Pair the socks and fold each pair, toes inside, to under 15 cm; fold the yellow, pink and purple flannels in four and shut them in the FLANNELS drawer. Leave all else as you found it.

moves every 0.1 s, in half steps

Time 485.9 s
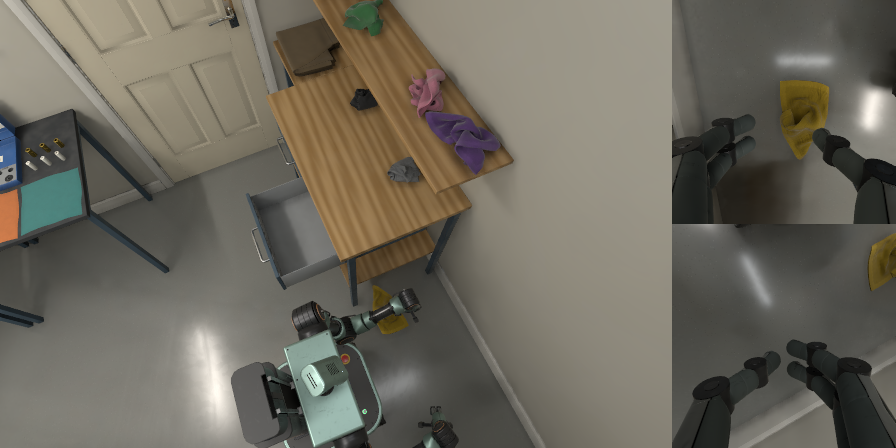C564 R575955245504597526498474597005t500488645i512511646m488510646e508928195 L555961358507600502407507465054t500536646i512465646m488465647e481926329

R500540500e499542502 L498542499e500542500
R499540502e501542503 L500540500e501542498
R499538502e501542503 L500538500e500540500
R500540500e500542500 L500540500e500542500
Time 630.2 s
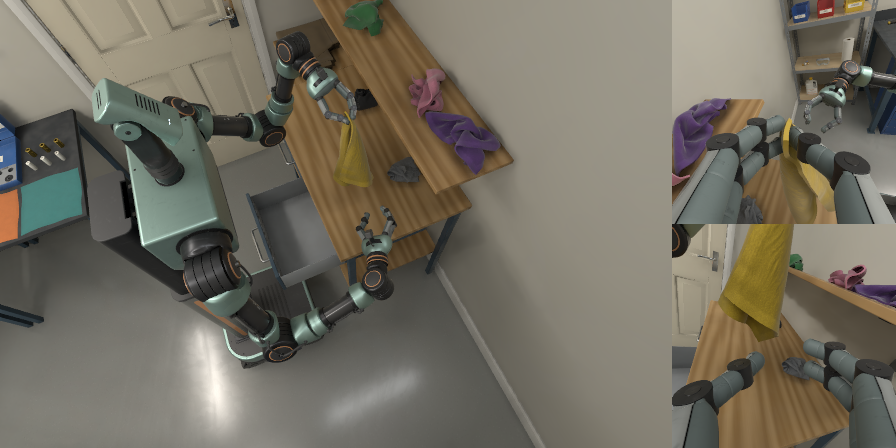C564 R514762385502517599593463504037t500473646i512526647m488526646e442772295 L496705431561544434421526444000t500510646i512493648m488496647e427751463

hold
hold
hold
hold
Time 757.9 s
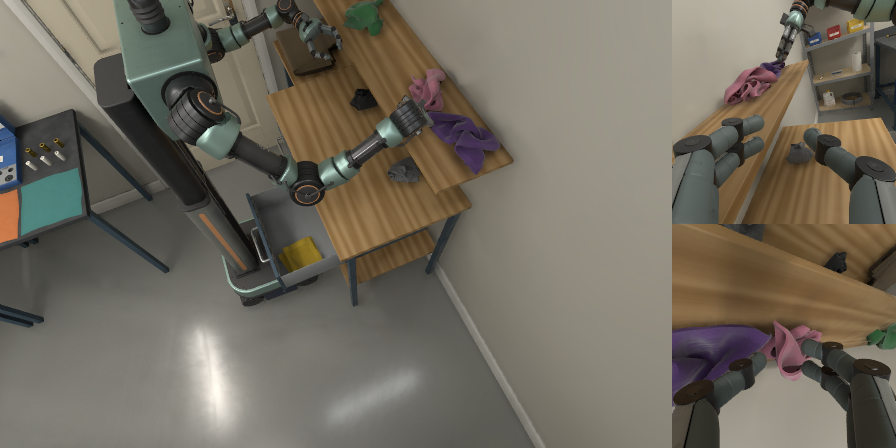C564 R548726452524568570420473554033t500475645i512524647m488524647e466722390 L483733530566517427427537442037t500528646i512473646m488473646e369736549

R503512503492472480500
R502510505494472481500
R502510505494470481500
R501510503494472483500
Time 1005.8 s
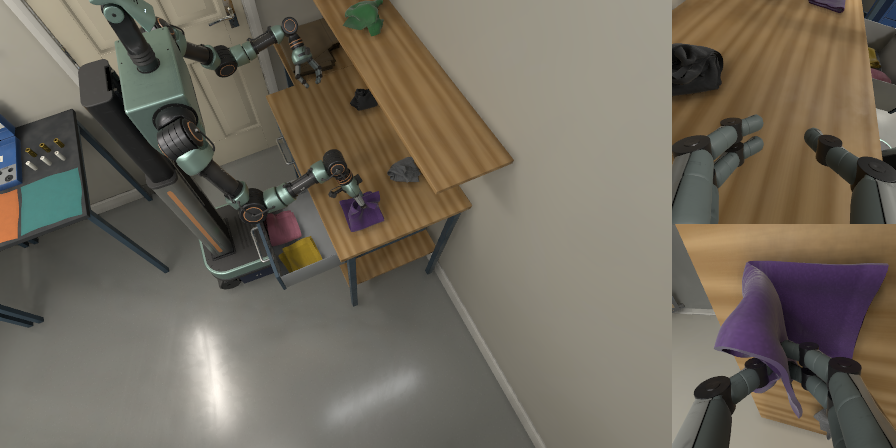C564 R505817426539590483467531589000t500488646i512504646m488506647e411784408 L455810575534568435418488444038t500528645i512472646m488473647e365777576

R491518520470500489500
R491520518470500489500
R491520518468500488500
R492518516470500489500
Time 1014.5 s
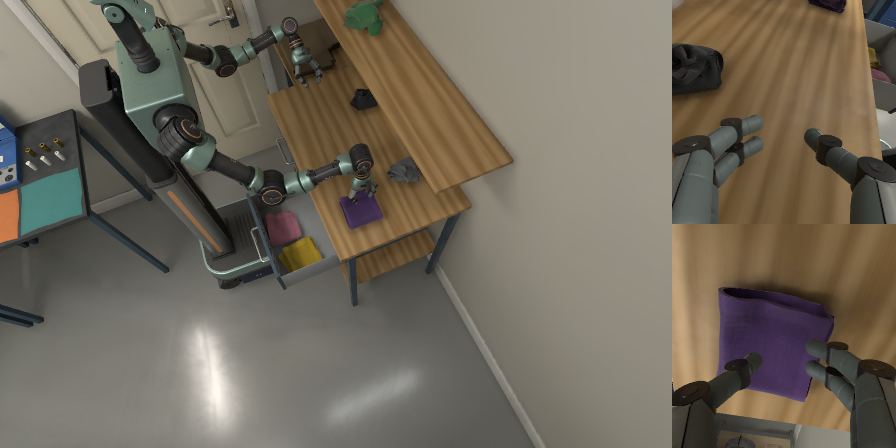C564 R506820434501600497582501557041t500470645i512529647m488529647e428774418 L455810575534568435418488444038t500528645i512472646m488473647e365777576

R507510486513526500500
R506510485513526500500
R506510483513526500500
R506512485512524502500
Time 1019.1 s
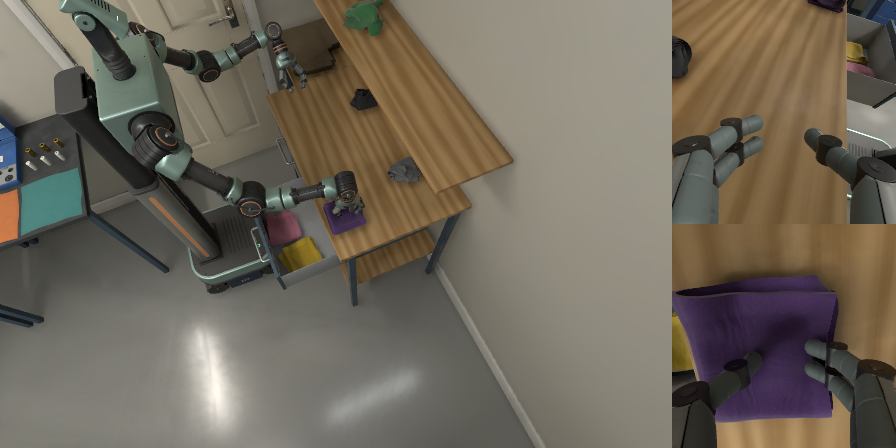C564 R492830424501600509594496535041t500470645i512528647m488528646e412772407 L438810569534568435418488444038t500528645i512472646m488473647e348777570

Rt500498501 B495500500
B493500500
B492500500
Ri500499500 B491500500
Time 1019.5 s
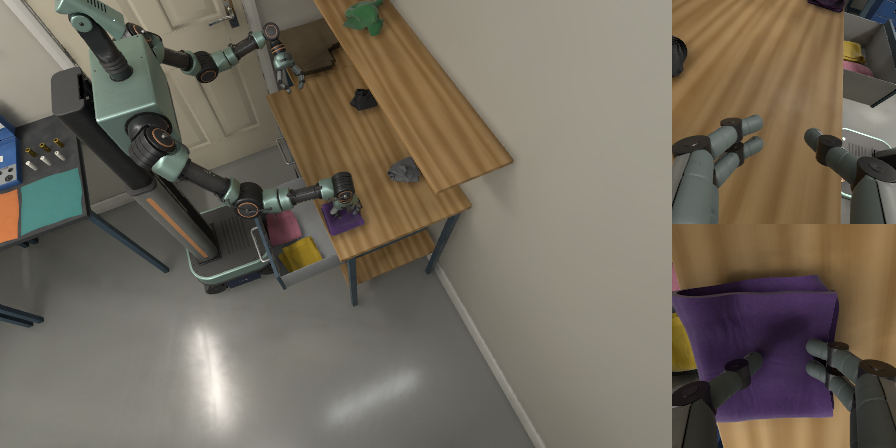C564 R489830423501600509594496535041t500471645i512529647m488529647e410772406 L435810568534568435418488444038t500528645i512472646m488473647e345777569

B490500500
B490500500
B490500500
B491500500
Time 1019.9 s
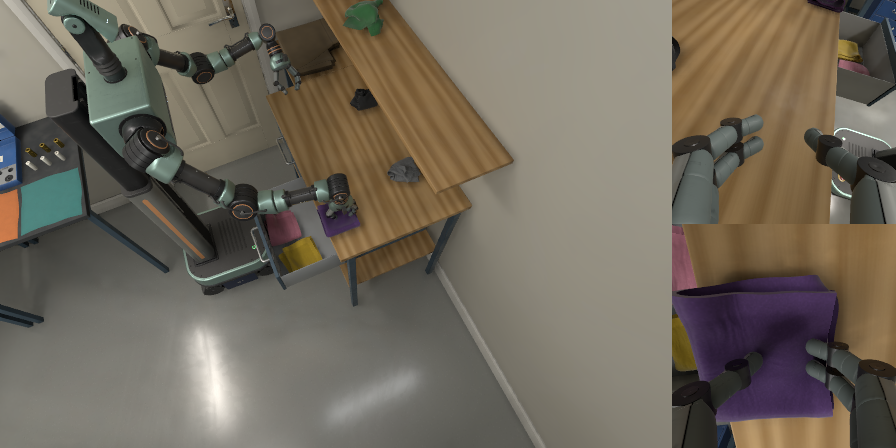C564 R485830422501600509594496535041t500471646i512529647m488529647e406772405 L431810567534568435418488444038t500528645i512472646m488473647e342777567

B491500500
Rm500498499 B492500500
B494500500
B496500500
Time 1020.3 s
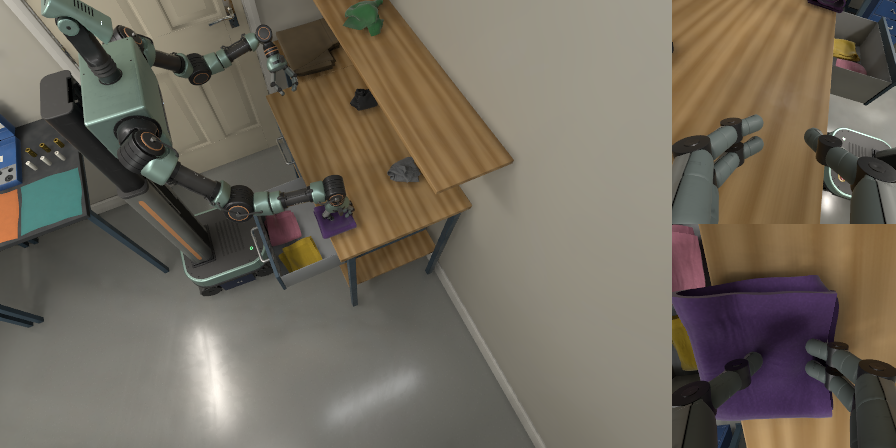C564 R482830420501600509594496535041t500471646i512529647m488528646e403772403 L428810566534568435418488444038t500528645i512472646m488473647e339777566

Ri500499500m500499500
hold
hold
hold
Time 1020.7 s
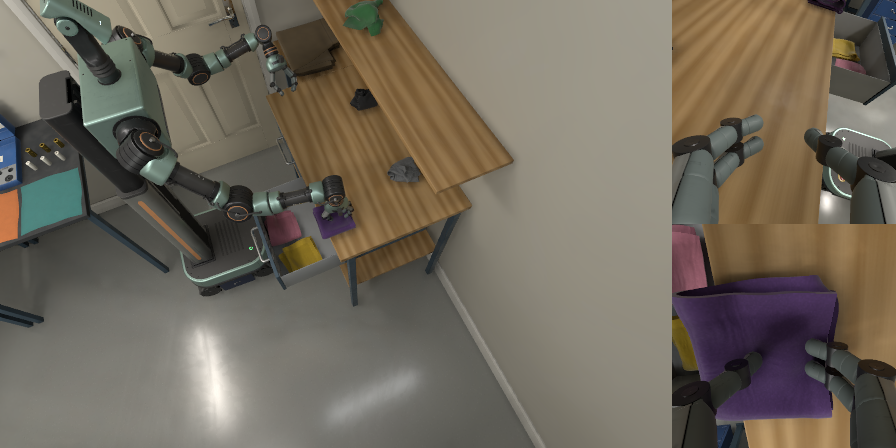C564 R482830420501600509594496535041t500470646i512528647m488528646e402772403 L428810566534568435418488444038t500528645i512472646m488473647e338777566

hold
R496498499500500500500
R491498497m500500501
R485500494t500498500
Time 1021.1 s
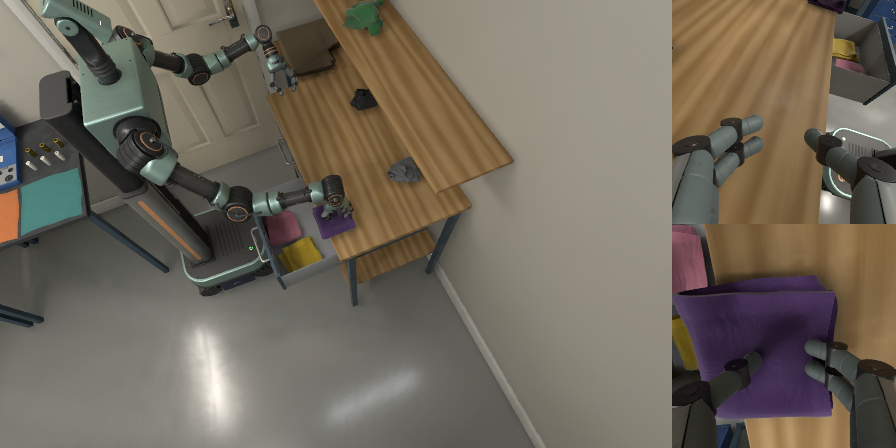C564 R481830420501600509594496535041t500470646i512528647m488528647e402773403 L428810566534568435418488444038t500528645i512472646m488473647e338777566

R479502492
R479502492
R485502494i500501500
hold
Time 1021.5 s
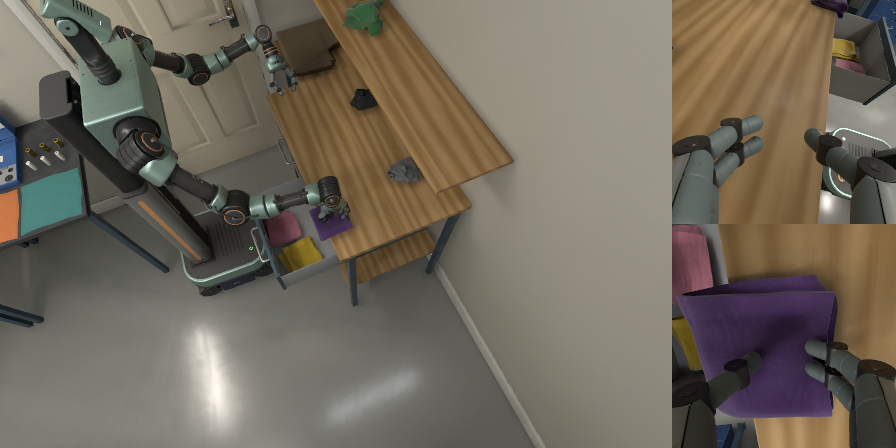C564 R479830419501600509594496535042t500470645i512528647m488528647e399775401 L428810566534568435418488444038t500528645i512472646m488473647e338777566

Rt500499500m500500499
hold
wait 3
R497490497t500493500i500506500m500506500
R497480497t500482500i500517500m500517500
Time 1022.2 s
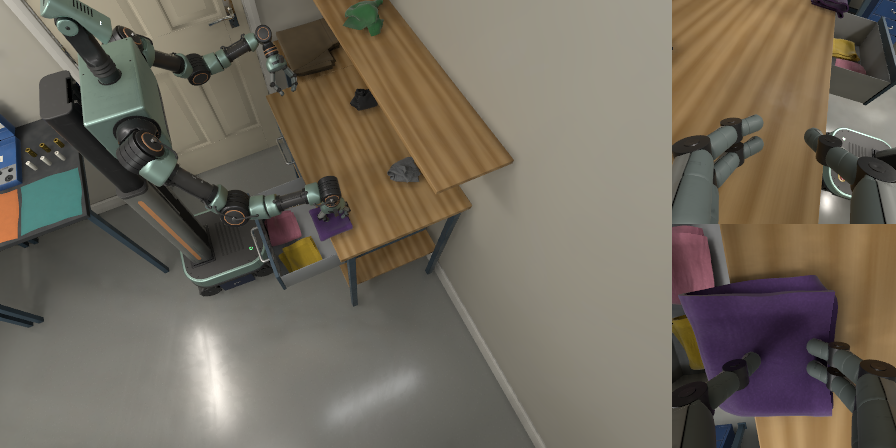C564 R479829419501600509594496535048t500467645i512531647m488531646e399775401 L428810566534568435418488444038t500528645i512472646m488473647e338777566

R496474499t500476499i500523499m500523500
R496472499501500498500t500484500i500514500m500516500
R486472493505500487500t500496500i500504500m500505500
R473472488511500476500t500503500m500499500
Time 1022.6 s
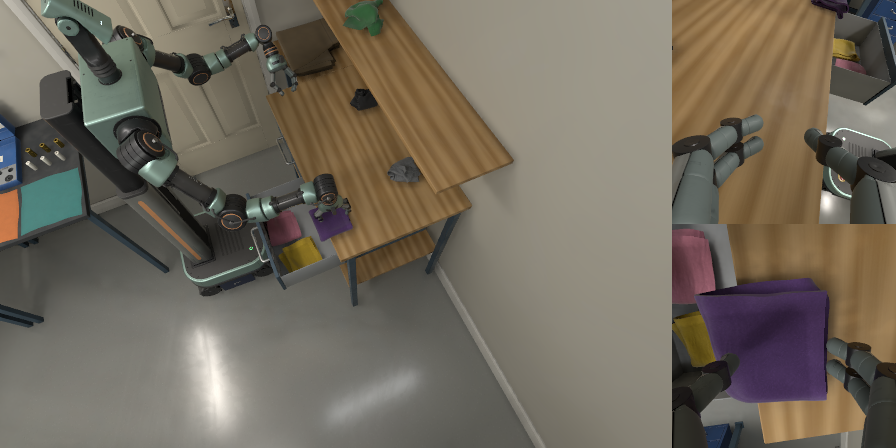C564 R477824418507599511593490534082t500449645i512548647m488549646e397775397 L428810566534568435418488444038t500528645i512472646m488473647e338777566

R464472482513500471500t500504500m500498500
R467474486512500473500m500498500
R479484494509500482500
R492494499
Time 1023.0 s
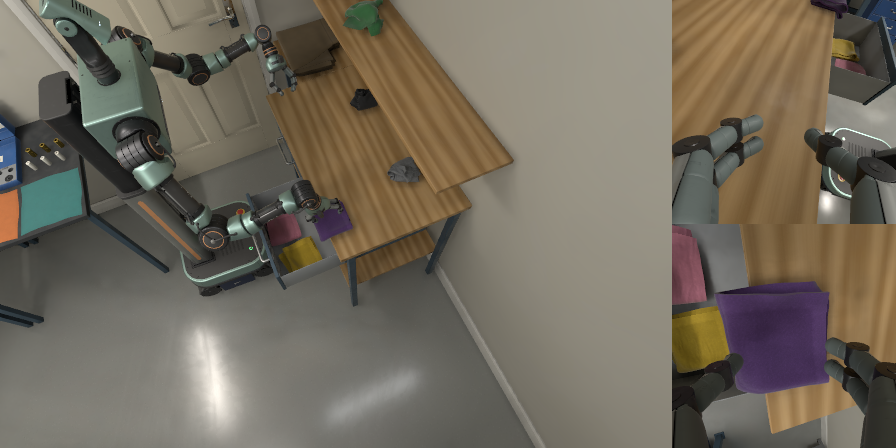C564 R472819416523596518590472533078t500452645i512547647m488547646e384778381 L428810565534568435418488444038t500528645i512472646m488473647e338777566

hold
hold
R484496492503500491500
R470496483507500481500
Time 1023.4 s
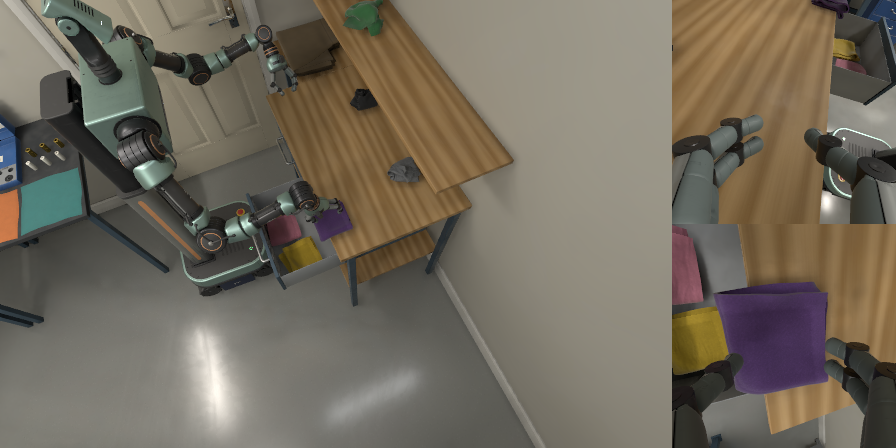C564 R471819415527594520589468533078t500452645i512547647m488547646e383777378 L429810566534568435418488444038t500528645i512472646m488473647e338777566

R461496479511500476500
R464494482511500476500
R466496483510500478500
R469498485510500478500
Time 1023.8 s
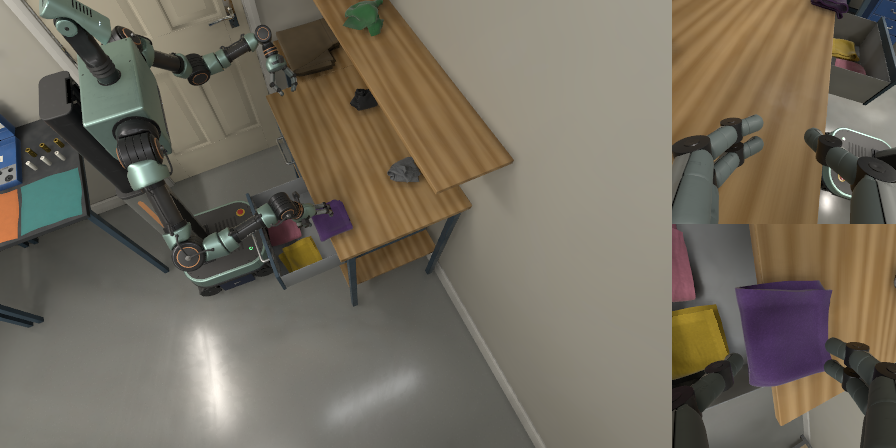C564 R464819412542587526582451529078t500452645i512547647m488547646e370769360 L428810566534568435418488444038t500528645i512472646m488473647e338777566

R474510488512500474500
R479524492511500470500
R481530495512500468500
R482530496512500468500
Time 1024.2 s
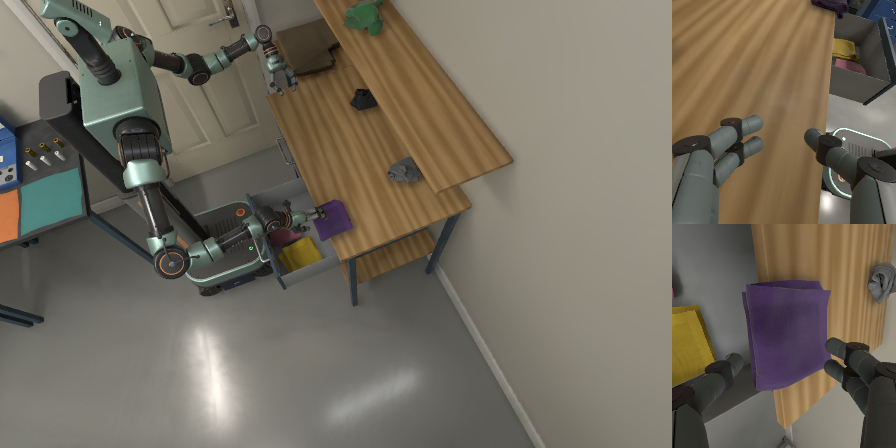C564 R460823410559574533570433525078t500452645i512547647m488547646e361761351 L428810566534568435418488444038t500528645i512472646m488473647e338777566

R485530494512500468500
R485532494512500468500
R482530496512500468500
R484532496511500470500
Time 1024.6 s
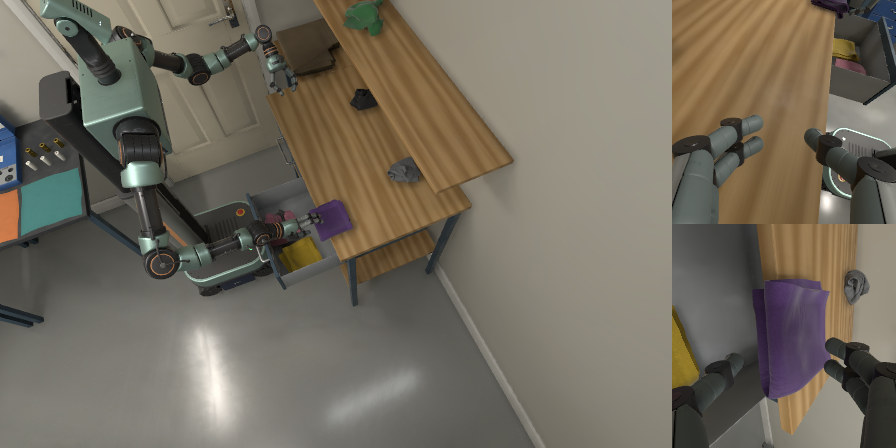C564 R457830409574555538552417518078t500452645i512547647m488547646e350766353 L428810566534568435418488444038t500528645i512472646m488473647e338777566

R502526501507500481500
R519518507503500492500
R528516510
R530516511
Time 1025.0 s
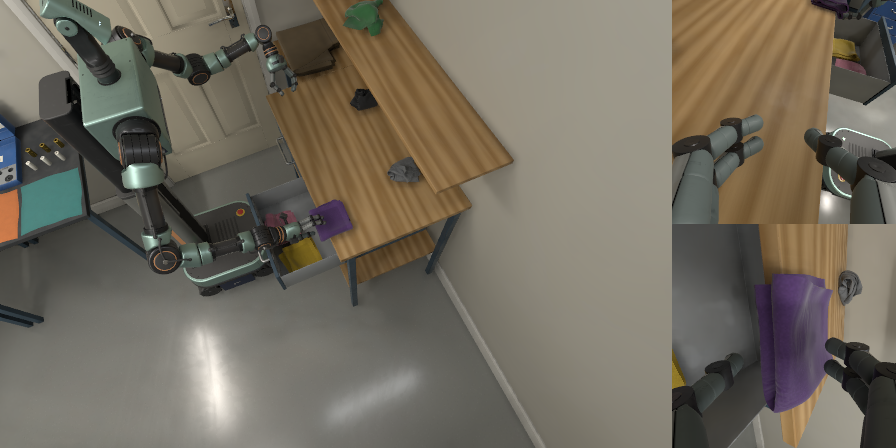C564 R462835411577550539548414516078t500452645i512547647m488547646e347773360 L428810566534568435418488444038t500528645i512472646m488473647e338777566

R531510514
R533502514
R534498512
R532496512
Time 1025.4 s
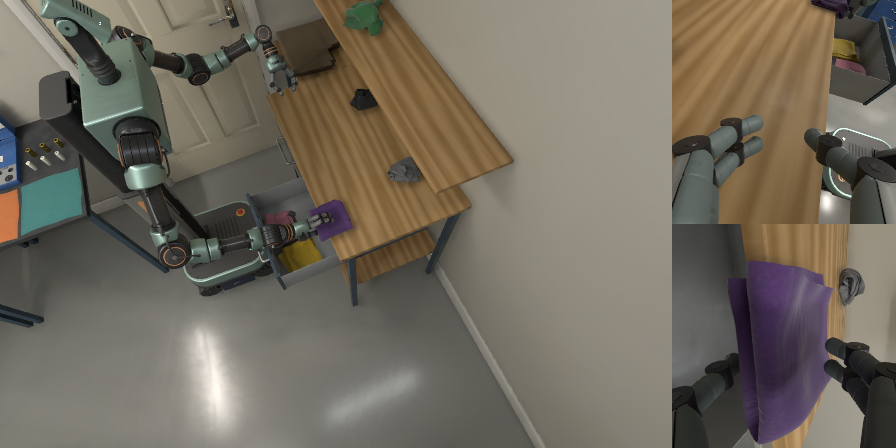C564 R469836413577550539548414517078t500452645i512547647m488547646e352779367 L428810566534568435418488444038t500528645i512472646m488473647e338777566

R521482508
R509468503
R500474500
hold
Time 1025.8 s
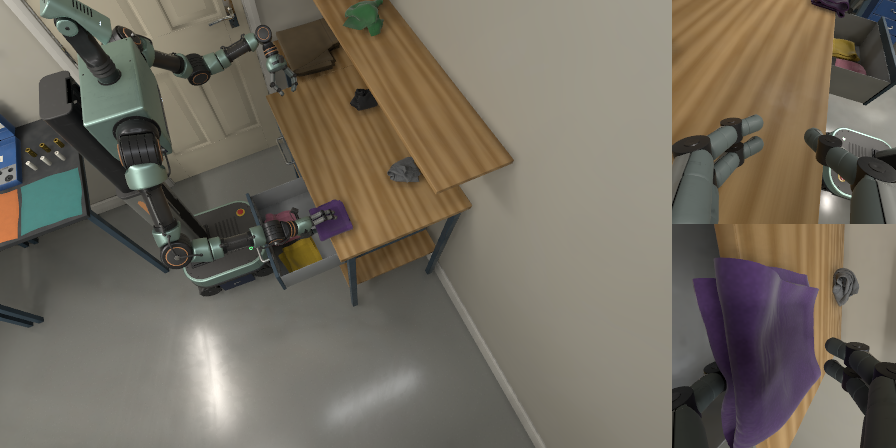C564 R471832414577550539548414517079t500451645i512547647m488547646e354778366 L428810566534568435418488444038t500528645i512472646m488473647e338777566

hold
Rt500502500
hold
Rt500502501
Rt500502501
R497496501t500503501
hold
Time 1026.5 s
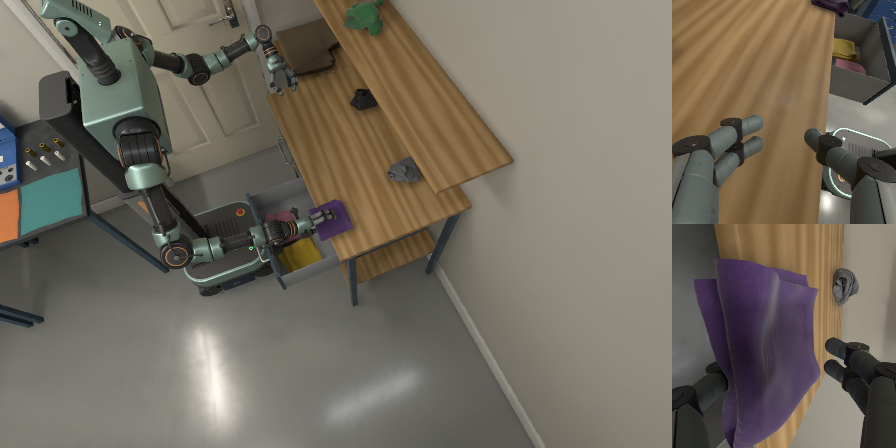C564 R471832414577550539548414517078t500452646i512547647m488547646e354778366 L428810566534568435418488444038t500528645i512472646m488473647e338777566

hold
Rt500500499i500496500m500496500
R498496499i500495500m500495500
R496496499t500499500i500495500m500495500
Ri500495500m500495500
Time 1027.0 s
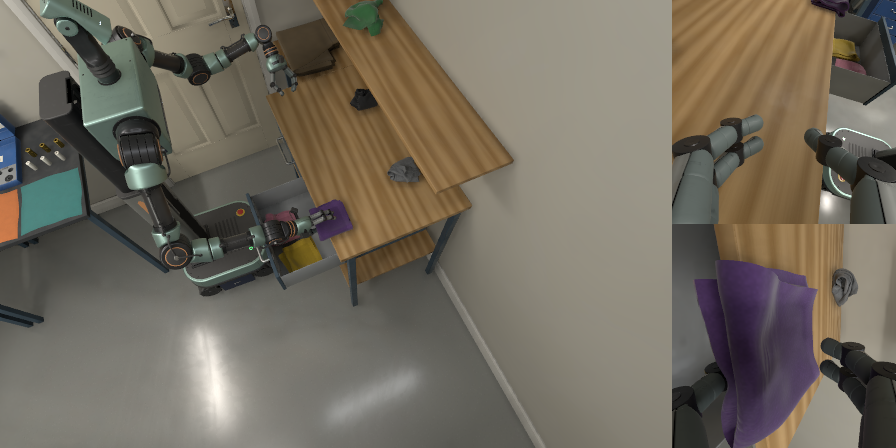C564 R471831414577550539548414517074t500451645i512542647m488542646e354778366 L428810566534568435418488444038t500528645i512472646m488473647e338777566

R494496500i500495500m500495500
Ri500495500m500495500
R494498498i500495500m500495500
R494498498i500495500m500495500
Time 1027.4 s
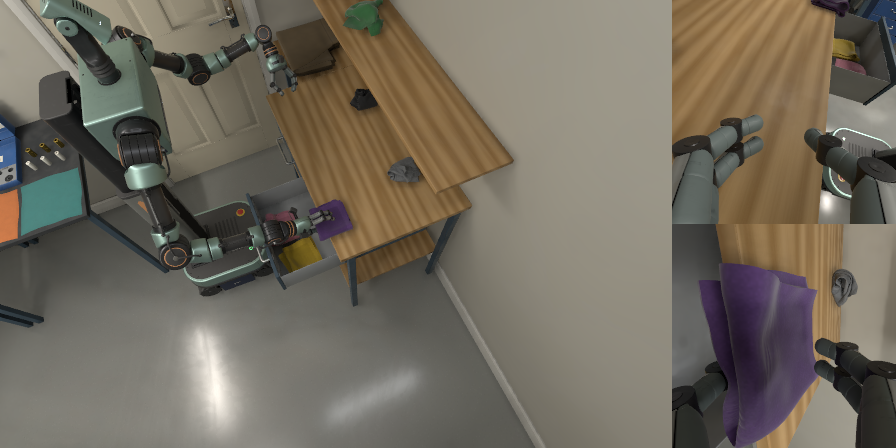C564 R470831414577550539548414517069t500451646i512536647m488536646e354777365 L428810566534568435418488444038t500528645i512472646m488473647e338777566

Ri500495500m500495500
R496496499i500495500m500495500
R494496498i500495500m500495500
Ri500495500m500495500
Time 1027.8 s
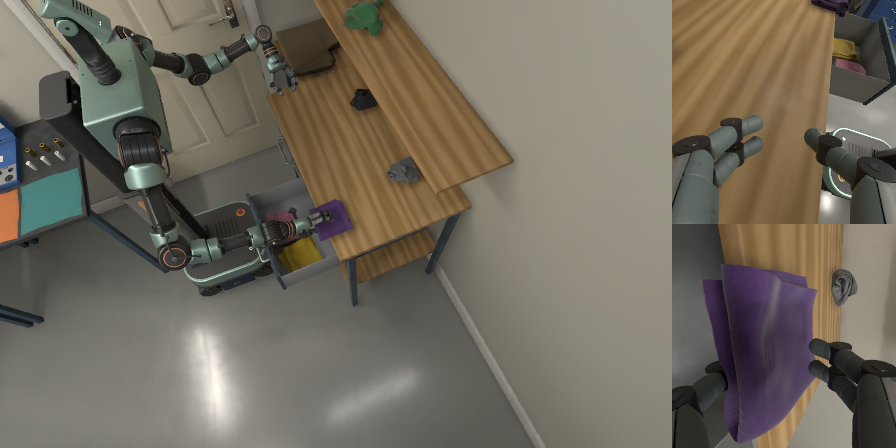C564 R469831414577550539548414517063t500451646i512531647m488531647e353777364 L428810566534568435418488444038t500528645i512472646m488473647e338777566

Ri500495500m500495500
R496496501i500494500m500495500
R494496500i500494500m500495500
Ri500494500m500495500
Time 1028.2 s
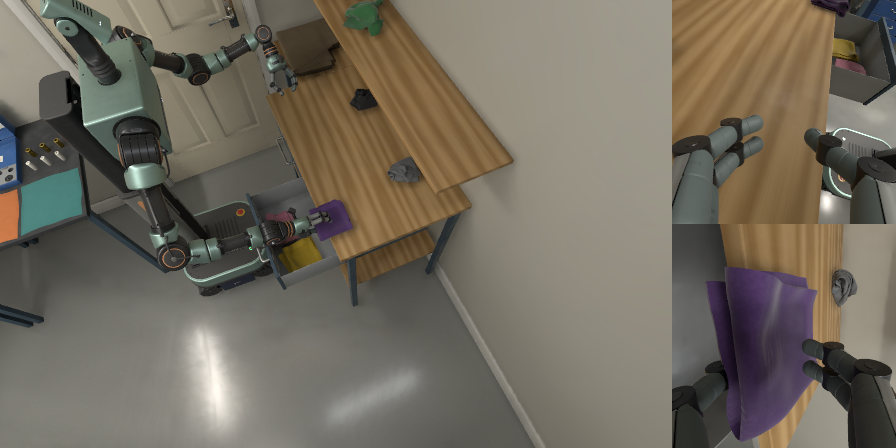C564 R469831414577550539548414517057t500451646i512524647m488525647e353777364 L428810566534568435418488444038t500528645i512472646m488473647e338777566

R494500498i500494500m500495500
R494502498i500494500m500495500
R494504498i500494500m500495500
R496504499i500494500m500495500
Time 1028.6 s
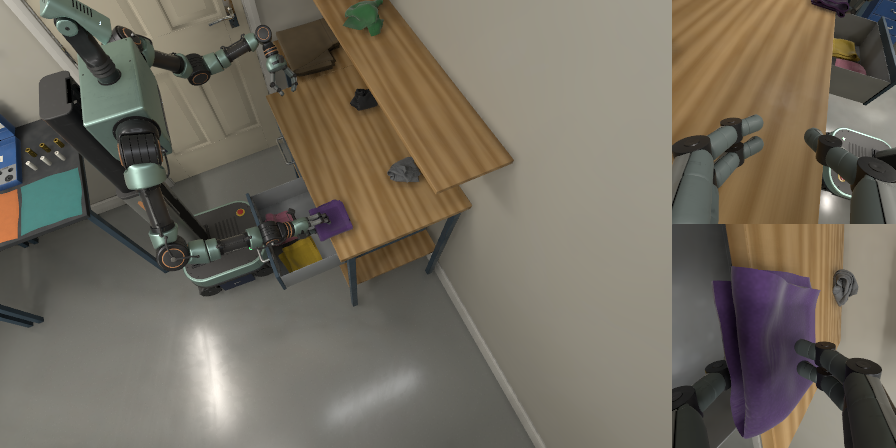C564 R468832413577550539548414517050t500451646i512517647m488519647e352777364 L428810566534568435418488444038t500528645i512472646m488473647e338777566

R496504499i500494500m500495500
R494502500i500494500m500495500
R494502500i500494500m500495500
R494502498i500494500m500495500
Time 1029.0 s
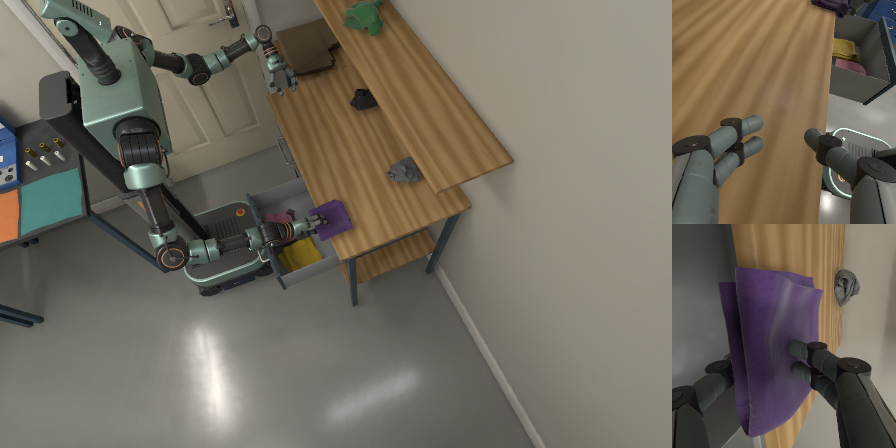C564 R467833413577550539548414517044t500451646i512511647m488513647e352777364 L428810566534568435418488444038t500528645i512472646m488473647e338777566

R496502499i500494500m500495500
Ri500493499m500495500
Ri500493499m500494500
Ri500492499m500494500
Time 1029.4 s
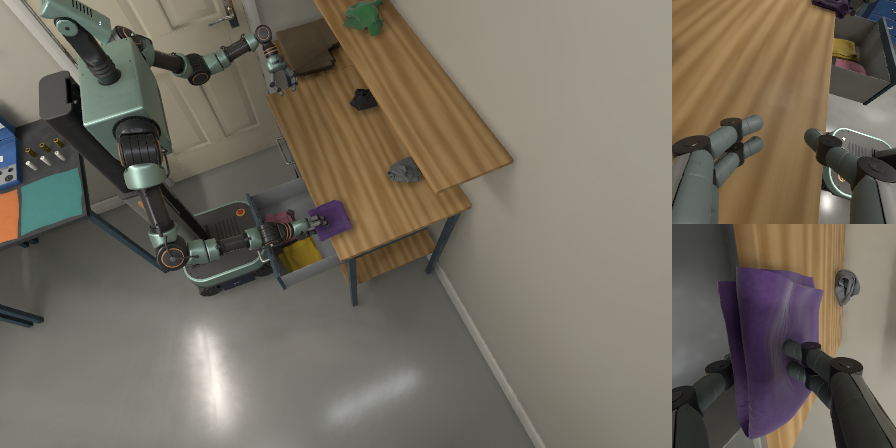C564 R467833413577550539547414517040t500451646i512506648m488509648e352777364 L428810566534568435418488444038t500528645i512472646m488473647e338777566

Rm500493499
Rm500492499
Rt500502500i500496498m500497499
Rt500506500i500493497m500495498
Rt500509500i500490496m500493496
Rt500510499i500489495m500491495
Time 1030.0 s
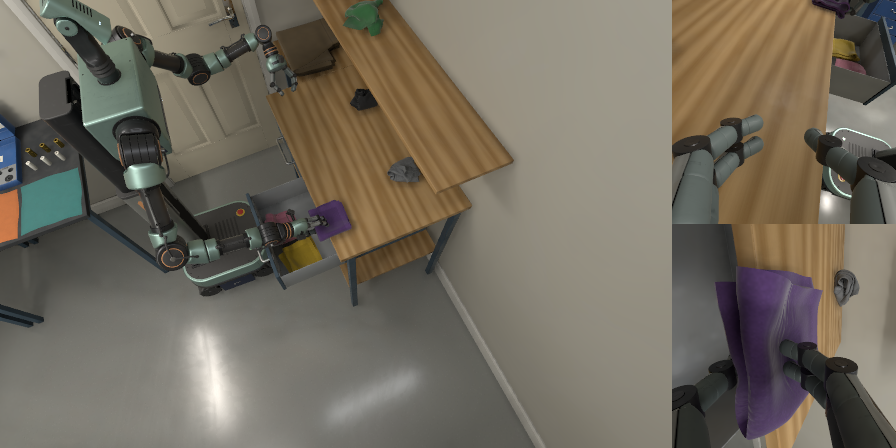C564 R467833413577550539547413516031t500456646i512503648m488505647e352777364 L428810566534568435418488444038t500528645i512472646m488473647e338777566

Rt500508499m500490496
Rt500507499m500490497
hold
Rt500505500
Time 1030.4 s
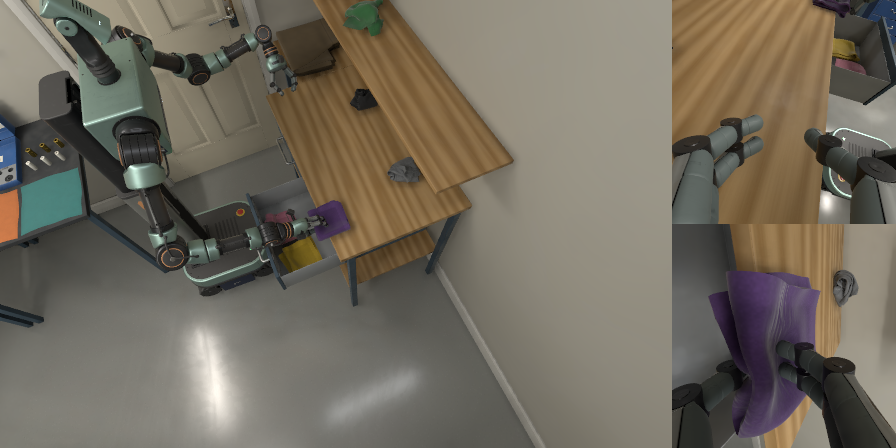C564 R468832413577549540547413516020t500464645i512500646m488501646e352777364 L428810566534568435418488444038t500528645i512472646m488473647e338777566

Rm500492497
Rt500504499
Rt500504499
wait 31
R498502499
R498500499
R501496498
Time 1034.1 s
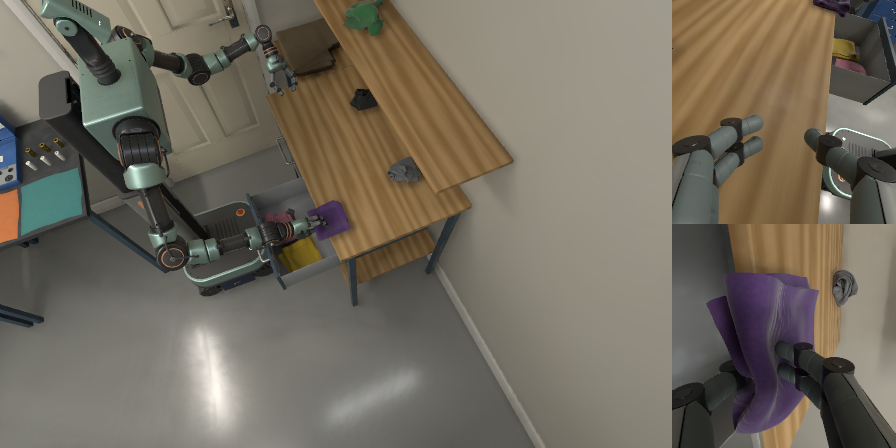C564 R468832413577549539547413516016t500467645i512499646m488500646e352777364 L428810566534568435418488444038t500528645i512472646m488473647e338777566

R501496498
R500494500
R500492500
R500492500
